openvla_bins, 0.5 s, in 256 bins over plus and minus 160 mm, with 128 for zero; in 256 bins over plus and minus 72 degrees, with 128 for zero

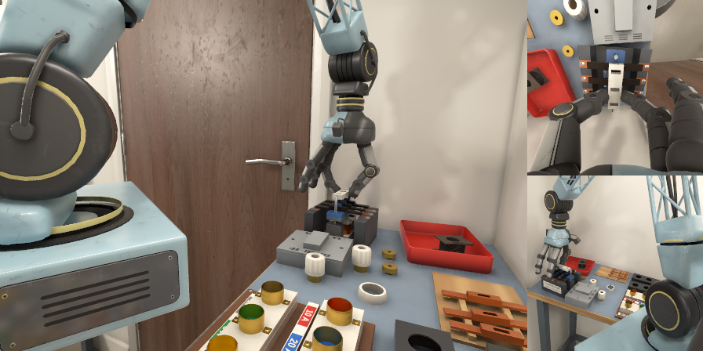R 191 29 684, -1 98 18, -84 -11 53, 16, tips 0 -22 175, 30 94 177, 0 17 178, -30 93 176. Camera 264, 0 -99 -17

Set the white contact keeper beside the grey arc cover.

125 110 120 128 141 130 0 128 128 128 128 128 128 128 128 128 128 128 128
